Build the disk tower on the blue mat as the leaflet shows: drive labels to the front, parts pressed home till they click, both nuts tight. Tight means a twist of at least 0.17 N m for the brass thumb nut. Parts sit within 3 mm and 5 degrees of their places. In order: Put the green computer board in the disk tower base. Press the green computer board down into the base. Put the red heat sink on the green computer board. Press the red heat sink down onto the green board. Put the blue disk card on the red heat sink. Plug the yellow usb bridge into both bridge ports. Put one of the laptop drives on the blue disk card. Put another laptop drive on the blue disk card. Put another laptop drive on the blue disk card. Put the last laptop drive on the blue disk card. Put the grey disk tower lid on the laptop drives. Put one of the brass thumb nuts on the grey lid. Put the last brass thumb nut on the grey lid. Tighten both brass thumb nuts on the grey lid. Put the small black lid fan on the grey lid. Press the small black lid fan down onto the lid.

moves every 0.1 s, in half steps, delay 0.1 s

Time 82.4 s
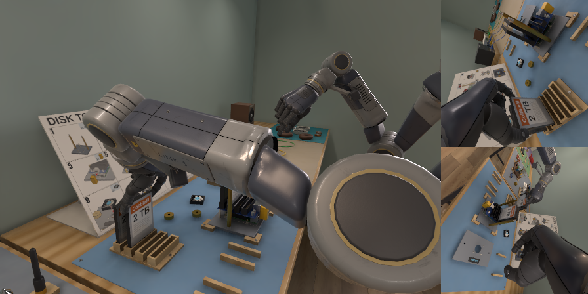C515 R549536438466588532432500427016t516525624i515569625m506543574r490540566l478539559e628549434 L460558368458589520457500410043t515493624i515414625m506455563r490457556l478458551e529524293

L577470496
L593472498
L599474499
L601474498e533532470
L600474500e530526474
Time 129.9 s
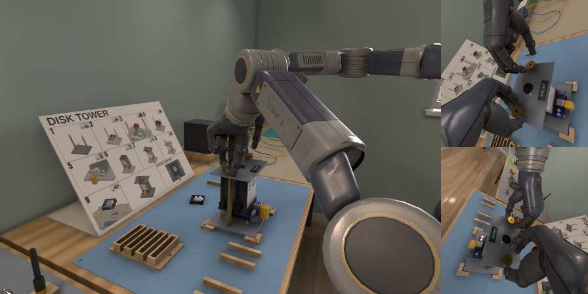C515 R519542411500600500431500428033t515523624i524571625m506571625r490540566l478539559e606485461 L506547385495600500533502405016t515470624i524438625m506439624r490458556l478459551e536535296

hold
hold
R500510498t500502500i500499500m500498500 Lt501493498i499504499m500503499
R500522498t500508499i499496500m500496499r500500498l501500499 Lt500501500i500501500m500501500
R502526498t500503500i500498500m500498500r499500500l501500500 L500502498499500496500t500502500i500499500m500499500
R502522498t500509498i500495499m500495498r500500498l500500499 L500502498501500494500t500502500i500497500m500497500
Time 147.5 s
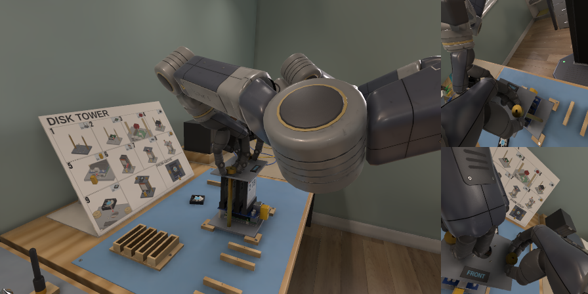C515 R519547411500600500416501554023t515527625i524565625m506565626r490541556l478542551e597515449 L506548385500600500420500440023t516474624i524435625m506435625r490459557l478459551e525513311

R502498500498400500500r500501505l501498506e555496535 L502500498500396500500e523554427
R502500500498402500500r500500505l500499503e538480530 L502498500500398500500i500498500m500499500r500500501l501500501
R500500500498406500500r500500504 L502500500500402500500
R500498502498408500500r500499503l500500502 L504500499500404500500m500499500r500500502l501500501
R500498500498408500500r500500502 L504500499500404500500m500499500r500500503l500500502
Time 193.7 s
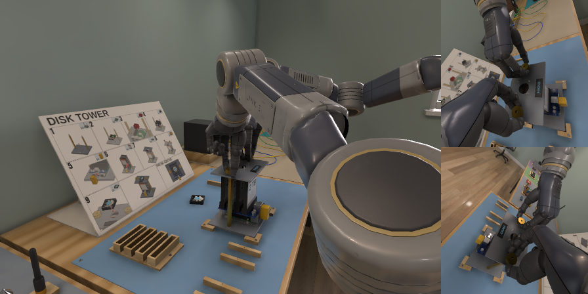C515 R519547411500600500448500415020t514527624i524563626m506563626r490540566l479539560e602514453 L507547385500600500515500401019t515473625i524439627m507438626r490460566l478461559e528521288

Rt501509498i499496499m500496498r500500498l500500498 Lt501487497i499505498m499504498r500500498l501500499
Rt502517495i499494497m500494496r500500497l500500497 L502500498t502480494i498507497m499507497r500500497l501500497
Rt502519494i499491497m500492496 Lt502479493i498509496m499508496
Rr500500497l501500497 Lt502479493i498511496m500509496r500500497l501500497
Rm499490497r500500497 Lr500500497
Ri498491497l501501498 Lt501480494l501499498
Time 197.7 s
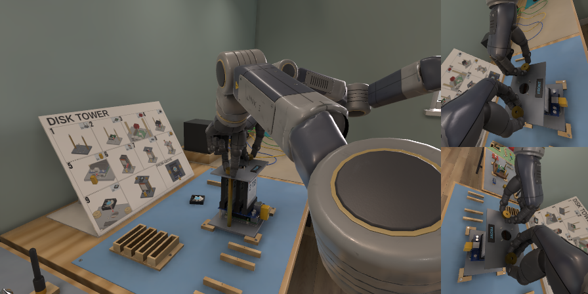C515 R519547411500600499416500446019t512529624i525563625m505563625r490543556l478542551e609515457 L507548385500600500515500401020t515473625i524438626m506437625r490458556l478458551e528521288

Li500498500m500498500
Rt501498500m500501500r500499502l500499501 Lt500499500i500497500r500500503l500501503
Rt502500500i499501500r500499504l500498504 Li500498500r500501503
Rt502501500m501501500r500498507l501497504 Lr500501507l501502506
Rl501499505 Lt500499500
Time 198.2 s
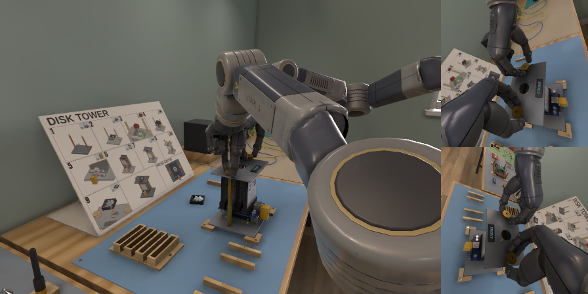C515 R519547411500600499416500446025t514526624i524566625m506566625r490541560l478540554e609515457 L507548385500600500515500401025t515474625i524434626m506434625r490459560l478460555e528521288

Rr500500503 Ll501501504
Rr500500502l500500502 Lr500500502
Rt501498500i500503500m500502500r500500502l500500502 Lt500502500i500497500m500497500r500500502
R502496500r500500502 L502496500l500500501
Rm500502500r500500502l501500502
R502496498 L502496498r500500501
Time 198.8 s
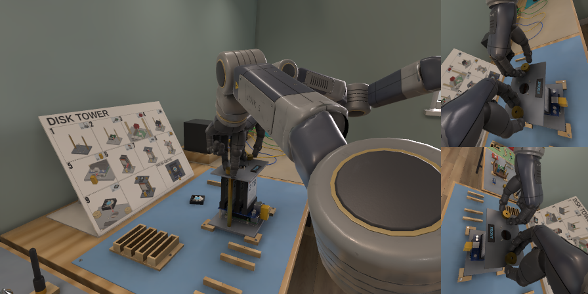C515 R519547411500600499416500446028t515525624i524568625m507568625r490541565l478539558e609515457 L507547385500600500515500401028t515475625i524432626m506432625r490460565l479461559e528521288

R504496497502500500500 L502496498500498500500
R504496497502486500500 L502496498500496500500
R502498500500466500500 L502498500500492500500
R500498500500446500500 L502500500500486500500
R502500500500432500500 L502500500500482500500
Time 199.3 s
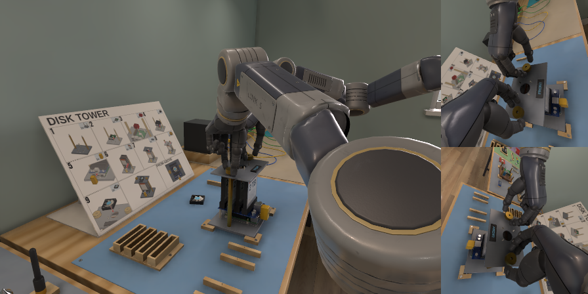C515 R519547411501600500423501436029t515525624i524569625m507569625r490541566l479539559e608514456 L507547385500600500519500402029t515475625i524431626m506431625r490460566l479461559e528521288

R502498498498436500500 L502498498500484500500
R502498498498452500500e467484486 L502498498500488500500
R504502497500474500500 L502502500
R504504499 L504504499
hold
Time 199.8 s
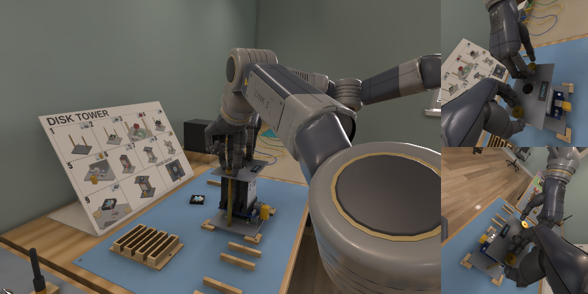C515 R519547411501600500461500408029t515525624i524569625m507569625r490541566l479539559e599511453 L506547385501600500531500405029t515475625i524431626m506431625r490460566l479461559e528522288

L502500500
R502500500t500503500i500497500m500496500 Lt500495500i499505500m500504500
Rt500505500i500495500m500495500 Lt500493500i499506500m500505500
Ri500495500m500495500 Li500507500m500505500
Rt500504500i499495500m500495500 Lt500493500i500507500m500505500
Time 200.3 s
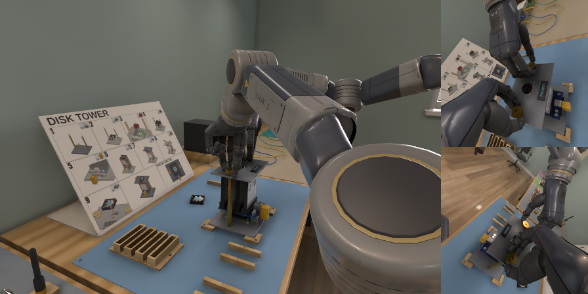C515 R520547411501600500461500408022t515528624i524566625m507565625r490541566l479539559e599512453 L506548385500600500530500405022t515473625i523436626m506435625r490460566l479461559e528522288

Rt500499500i499495500m500499500 Lt500498499i500507500m500505500
Ri500495500 Lt500495498i499503499m500502499
Rt500506499i500498499m500496498 Lt501487496i499506497m500504497r500500499l500500499
Rt501512497i499495498m499493497r500500497l500500498 Lt502479494i498508497m500506497r500500497l501500497
Rt501514496i499494497m499493497 Lt502477493i498510497m499508497
Rt501512497i499494498r500500497l501500497 Lr500500497l501499497
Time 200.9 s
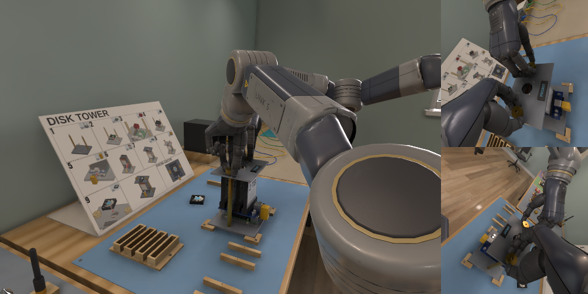C515 R519547411501600500461500408018t515529624i524562625m506563625r490541565l479539559e599512453 L507548385501600500530500405017t515471625i524439626m507438625r490460565l479461558e528522288

Rt501512497i499493498m500493498r500500497 Lt502479493i498511496r500500497l501500498
Rl501501498 Ll500500498
Rr500500497l500500498 Lr500500497l500500498
Rt501514496m500492497l500500498
Rt502522492i498489496m500488495r500501497l500500498 Lr500499497l500499498
Rt502525490i497487495m499487494l500501498
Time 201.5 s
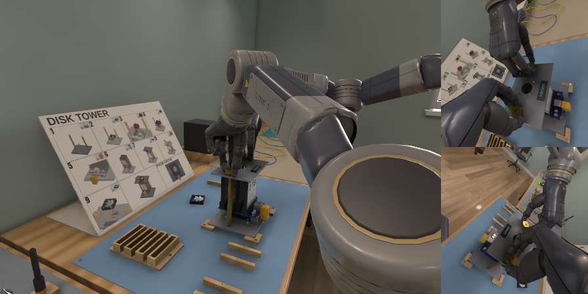C515 R520547411501600500461500408017t515530624i524562625m506562625r490540560l479540554e599512453 L507548385501600500530500405016t515470625i523439626m506438625r491460559l479460553e528522288

Rt502526490m499486494r500501498l500501498
Rr500501498 Lr499499498l500499499
Rt503525491l500501499
Rr499501499
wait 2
R500498500500506500500
R500498500500512500500
R502498500500514502500
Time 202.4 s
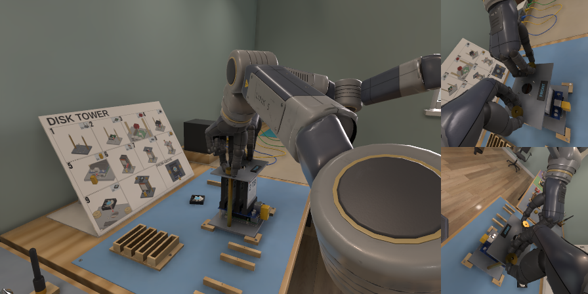C515 R520547411501600500460500408016t515531624i523561625m506562625r490542556l478541551e600512453 L507548385500600500530500405016t515470625i523439626m506438625r490458556l478459551e528522288

R502498500500516502500t503529488i498485495m499485493r500501499
R502498500500516500500t504532486i498484494m499483492
R500498500500516500500t506536483i497483493m500481490
R500498500500516500500
R502498500500516500500
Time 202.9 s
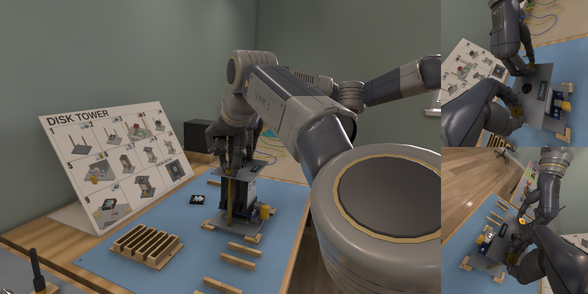C515 R520547411500600500447500415015t513531624i524560625m506562625r490543556l478541551e603513454 L507548385500600500530500405016t515470625i523439626m505438625r490458556l478459551e528522288

R502498500500516500500t507534485i497484494m496482491
R502498500500516500500t507526490i498488496m495485493l500501499 Lt501479494r500499499
R502498500500516500500t508528489m496484493
R502498500500516500500t509531487i497486495m498482492e507494507
R500500500502516500500t510535485i496485494m498481491
